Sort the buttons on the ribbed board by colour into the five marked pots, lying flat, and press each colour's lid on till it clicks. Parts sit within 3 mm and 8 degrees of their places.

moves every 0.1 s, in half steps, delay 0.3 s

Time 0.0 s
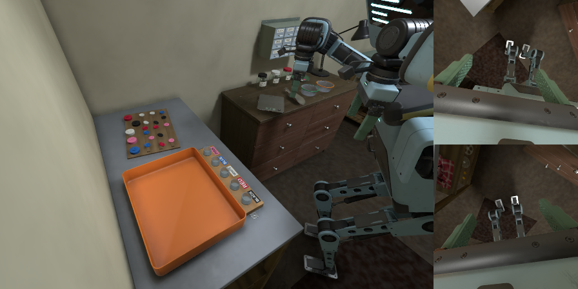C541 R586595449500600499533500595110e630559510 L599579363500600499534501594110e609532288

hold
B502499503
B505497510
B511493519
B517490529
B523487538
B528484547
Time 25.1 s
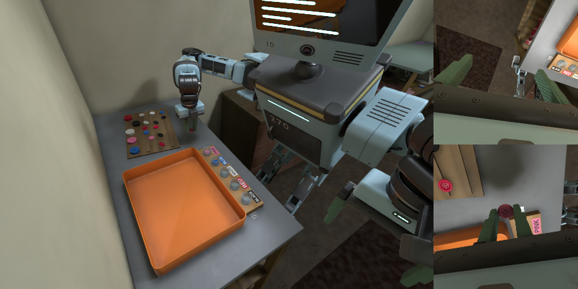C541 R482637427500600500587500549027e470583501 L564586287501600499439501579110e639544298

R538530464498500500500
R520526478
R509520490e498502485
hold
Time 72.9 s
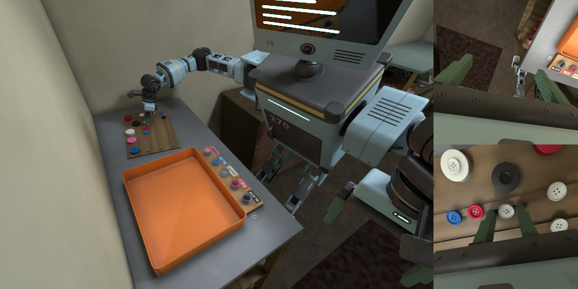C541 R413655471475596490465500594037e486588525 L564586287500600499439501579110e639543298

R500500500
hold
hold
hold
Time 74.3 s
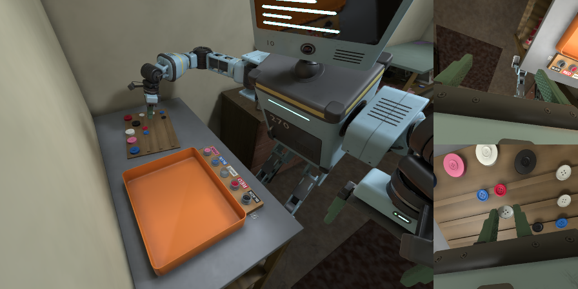C541 R428638457481598493465500594027e485586524 L564586287500600499439501579110e639543298

R585500422502500492500e468494463
R585500422502500492500
R585500424502500492500
R587502423502498492500
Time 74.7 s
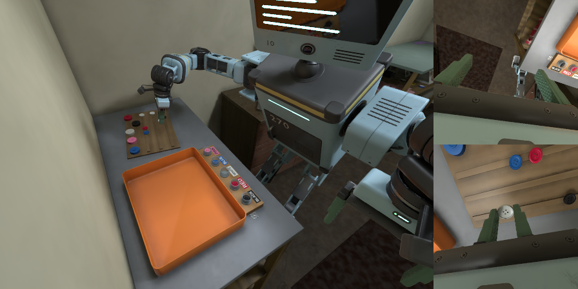C541 R445636443485599494465500594027e480586518 L564586287501600499439501579110e639543298

R585502424501500494500
R585500422501500494500e461492422
R587500423502500492500
R587500423502500492500
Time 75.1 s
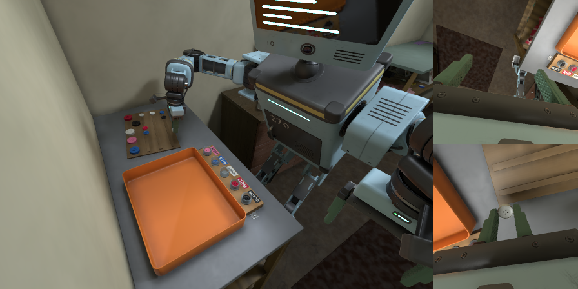C541 R464636427490599496464500593027e471586504 L564586287501600499439501579110e639543298

R587502423502500492500
R585502422502500492500e479496392
R585504424502500492500
R585504424502500492500
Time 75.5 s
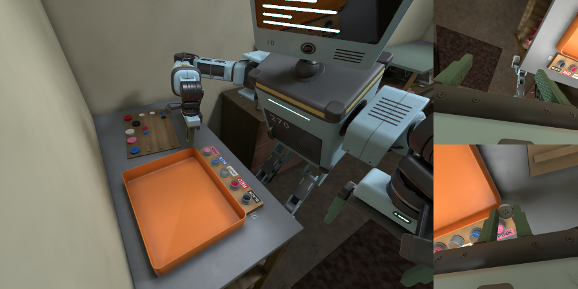C541 R483636410495600498465500594027e464585483 L564586287501600499439501579110e639543298

R582510428501500494500
R576514432499500494500
R563520446500500492500e513510421
R547522460502500492500
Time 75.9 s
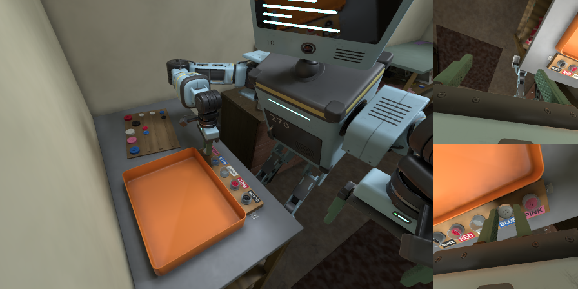C541 R501637394500600501465499594027e463585459 L564586287501600499439501579110e640543298

R527522476501500494500
R513520489
hold
hold
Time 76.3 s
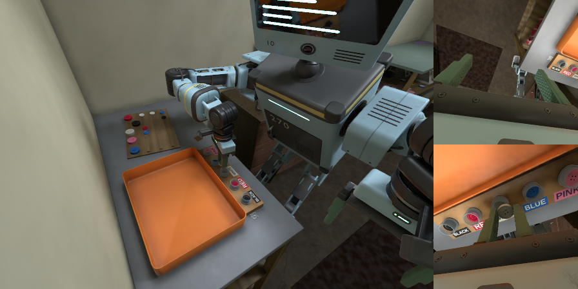C541 R514641384505600502465500594027e466588445 L564586287501600499439501579110e639543298

hold
R500500500
hold
R500506500
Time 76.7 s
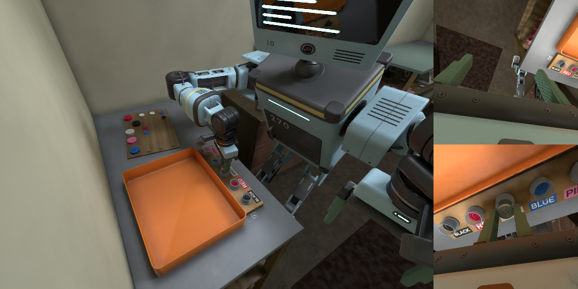C541 R515643383506600502465500594027e466589445 L564586287500600499439501579110e639543298

R498512500
R499514498
R500512500500500498510
R500508500
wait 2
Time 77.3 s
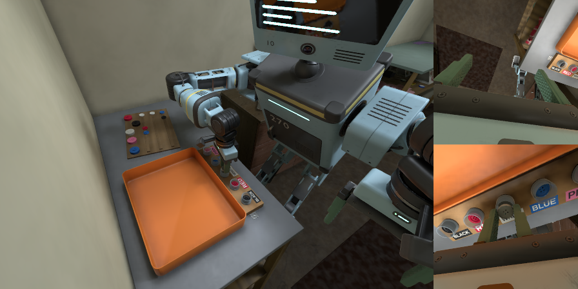C541 R514646383506600502465500594027e466591445 L564586287500600499439501579110e639543298

hold
hold
R498488501500506500500
R490476508500514502500
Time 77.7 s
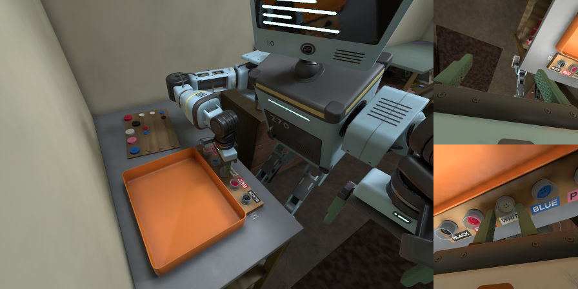C541 R514646383507600502465500594037e466591445 L564586287500600499439501579110e639543298

R470466521501522502500
R447462538501528502500
R427468552500532500500
R418478558500532500500
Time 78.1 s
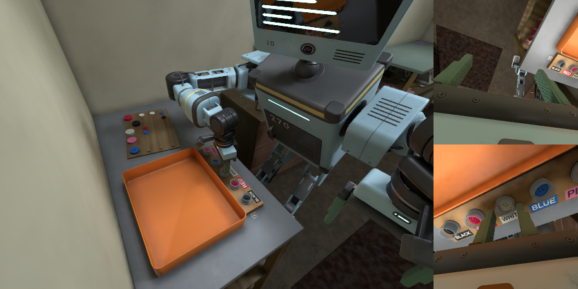C541 R513643384506600502471500596037e465588448 L564586287500600499439501579110e640543298

R412486563501532502500e496486598
R412492563501530502500
R412496563501530502500
R412500563502532500500
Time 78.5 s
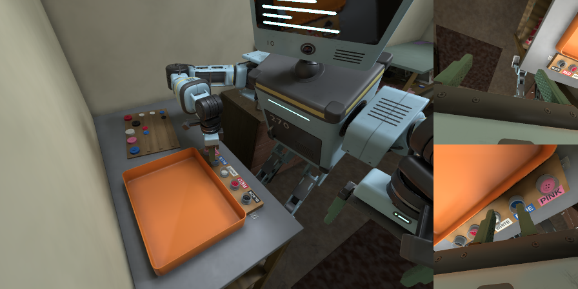C541 R497637395506600501494500600037e463585468 L564586287500600499439501579110e640543298

R410500562501532502500
R410500562501532502500
R412500563501532502500
R412500563501530502500e519494556
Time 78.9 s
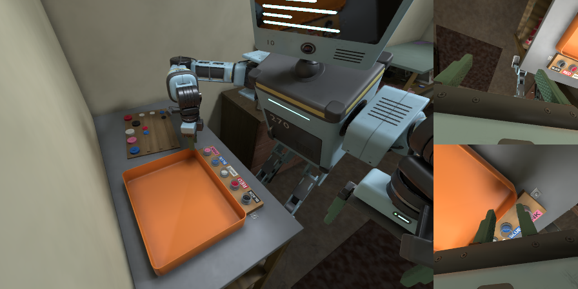C541 R477636408505600500518499598037e465586487 L564586287500600499439501579110e640543298

R412500563501530502500
R412498563501532502500
R412502563501532502500
R410506562500532502500
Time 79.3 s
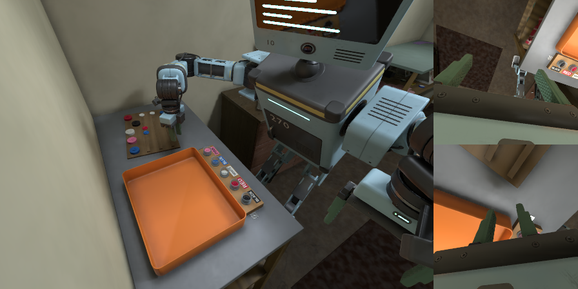C541 R458636422503600500540499592037e469585499 L564586287500600499439501579110e640543298

R410510562500530502500
R413514561501530502500
R420524556501532502500
R430532551501532502500e501502502
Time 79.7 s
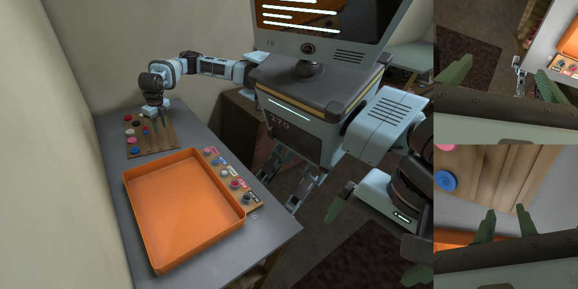C541 R439637435503600499561499579037e472586506 L564586287500600499439501579110e640543298

R448538537501532502500
R466538522501530502500
R483534512501524502500
R493522504501518502500
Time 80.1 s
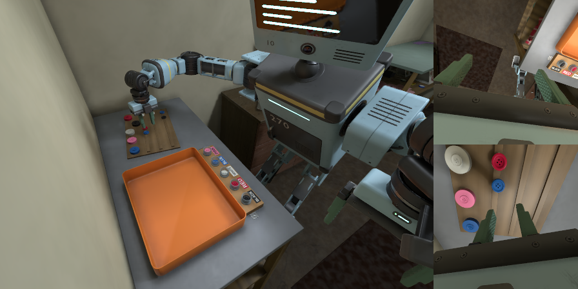C541 R422642447502600500578499563037e472587506 L564586287500600499439501579110e640543298

R500510500
hold
R500500500
hold
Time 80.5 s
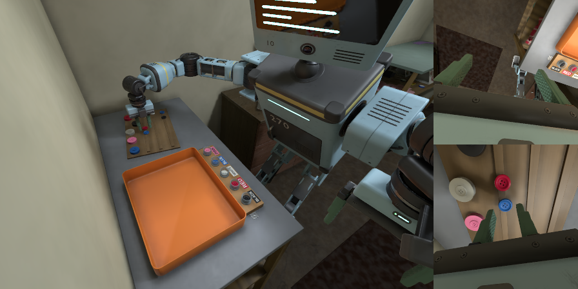C541 R419649449500600501587499549037e472589505 L564586287500600499439501579110e640543298

R500504500
R500514500
R500526500
R498530500
R498524500
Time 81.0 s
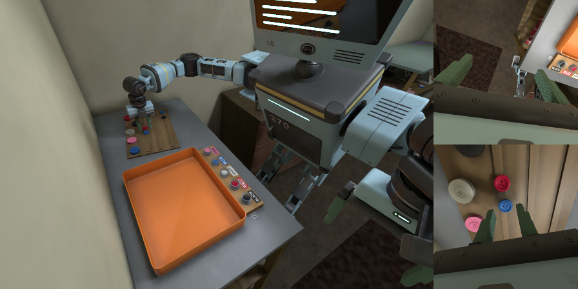C541 R419649449500600501587499549037e472589505 L564586287500600499439501579110e639543298

R500514500
hold
hold
R500498500500500500485
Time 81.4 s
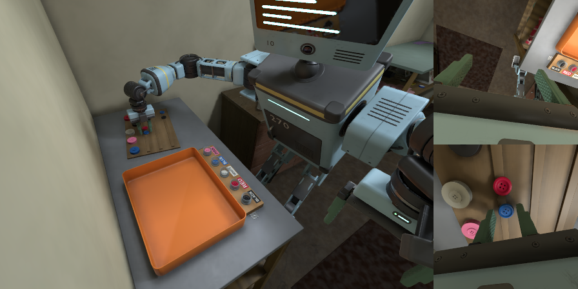C541 R419655449500600501587499549037e472590505 L564586287500600499439501579110e639543298

hold
hold
hold
hold
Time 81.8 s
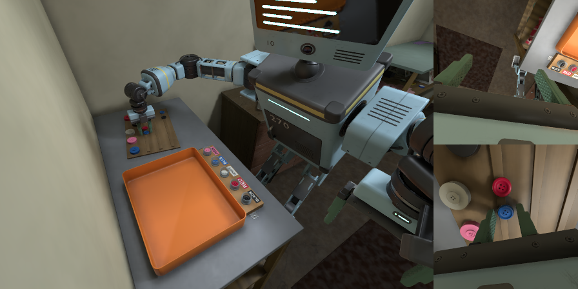C541 R419655449500600501587499549027e472590505 L564586287500600499439501579110e639543298

hold
R500488498
R505474497
R519452490
R534438480
R556438466
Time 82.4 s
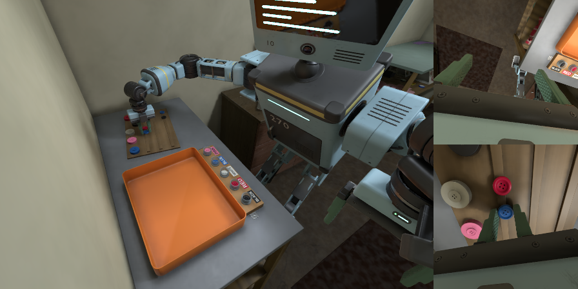C541 R419652449500600501587499549027e472590505 L564586287500600499439501579110e639543298

R573450454
R585466449e500486500
R590476446498500500500e499488498
R592486444e496494493
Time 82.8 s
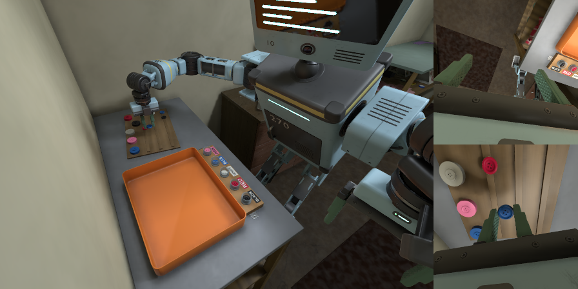C541 R430640442500600501587500549027e473587507 L564586287500600499439501579110e639543298

R592494444e490498481
R593496443
R593500443
R592502444
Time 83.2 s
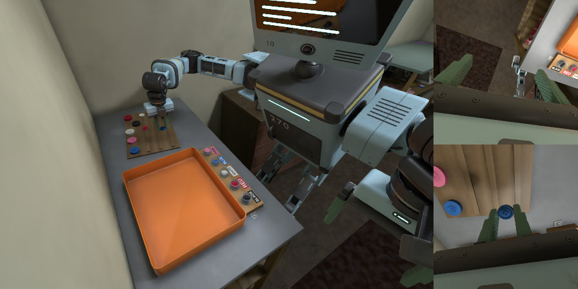C541 R450636431500600500587500549027e472585505 L564586287500600499439501579110e639544298

R592502444
R592502444e479496443
R593502443e478496429
R591504442e480496423
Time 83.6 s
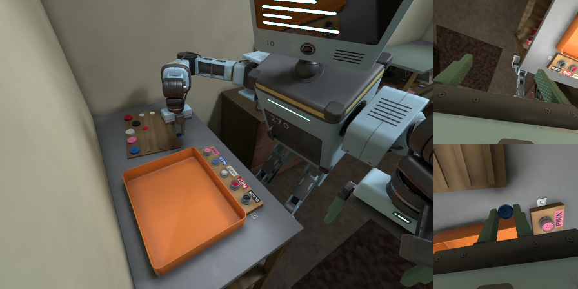C541 R470636419500600500587500549027e468586496 L564586287501600499439501579110e639543298

R590510444
R585514447
R577520453
R561524463
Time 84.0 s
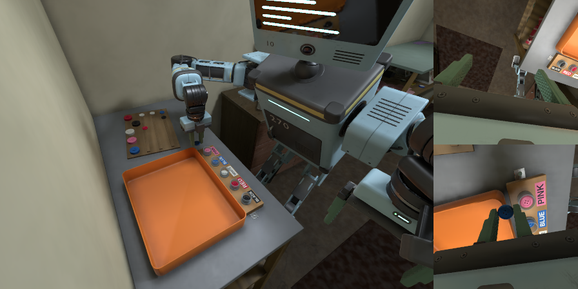C541 R490637407500600501587500549027e464585479 L564586287500600499439501579110e639543298

R544528474
R526526486
R510520494
R502510499
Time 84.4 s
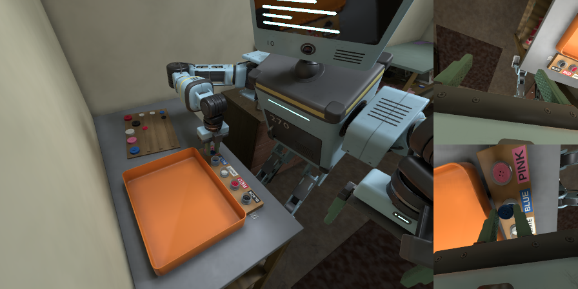C541 R504642399501600501587499549027e463588464 L564586287501600499439501579110e639543298

hold
R500500500500500502500
hold
hold
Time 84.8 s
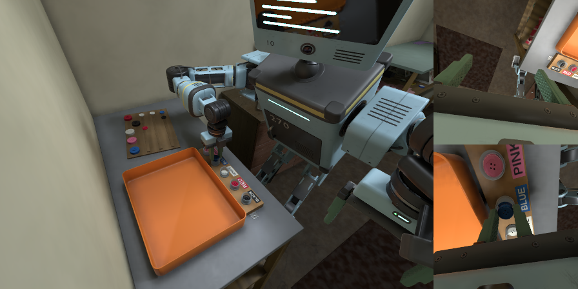C541 R505645398501600501587499549027e463590463 L564586287500600499439501579110e639543298

R498504500
R498508500500500500510
R498508500
hold
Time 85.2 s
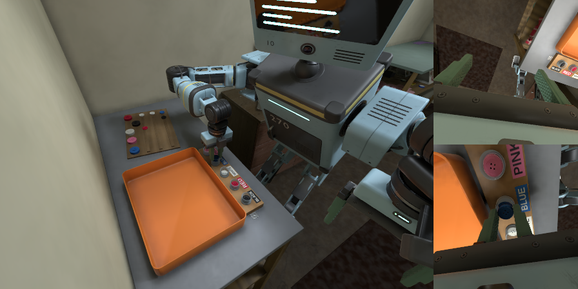C541 R505646398500600501587500549027e463590463 L564586287500600499439501579110e639543298

R500500500
hold
hold
R497488503e499486506
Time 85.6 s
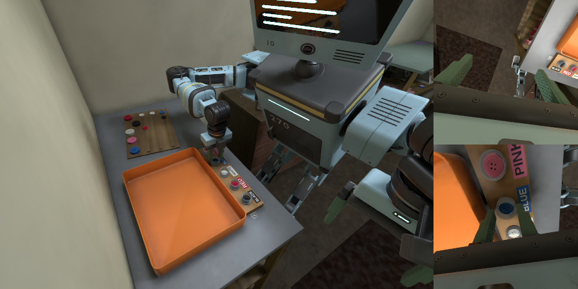C541 R505646398500600501587500549037e463590463 L564586287500600499439501579110e639543298

R490474508
R468466523
R441462539
R423470553
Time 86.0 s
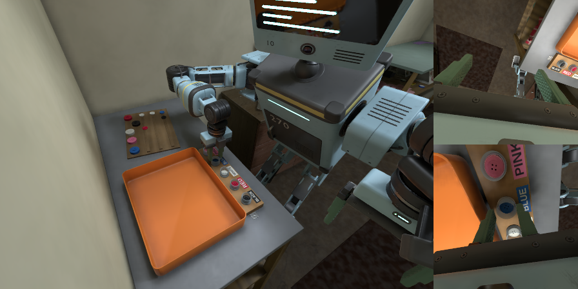C541 R504644398500600500587500549037e463588464 L564586287500600499439501579110e639543298

R413480561
R408486564
R408492564e523492590
R408496564
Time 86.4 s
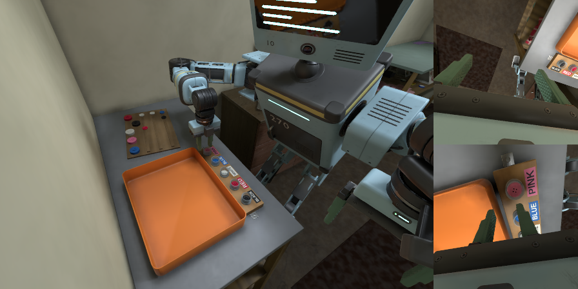C541 R489637409500600500587500549037e464586482 L564586287500600499439501579110e640543298

R408498564
R408500564
R408502564
R408500564502500500500
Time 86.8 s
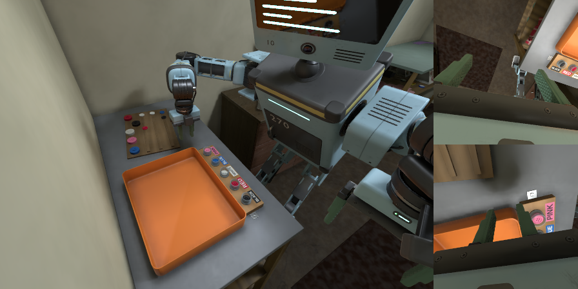C541 R466636424500600500587500549037e469585500 L564586287500600499439501579110e640543298

R408500564
R408502562500500500500
R408504564
R408508562e504498507
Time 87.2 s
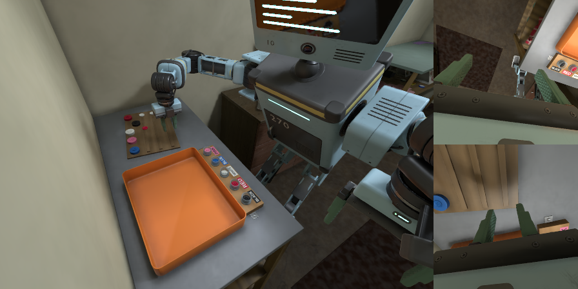C541 R449636436500600500587500549037e474586509 L564586287500600499439501579110e640543298

R409514560e501496502
R414522557
R423530551502500500500
R443538539
